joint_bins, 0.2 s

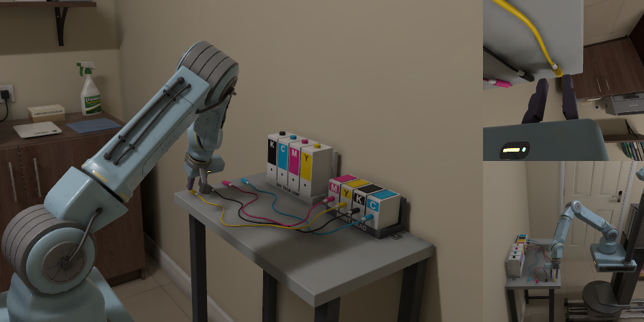R joints -7 51 42 97 -28 29 -46, 515 394 34, 2 47 -88, -100 3 -1, 24. Torso joints 484. Camera -62 -721 525, 53 79 -32, 83 -55 0

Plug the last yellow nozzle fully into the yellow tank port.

127 132 127 128 127 125 126 86 128
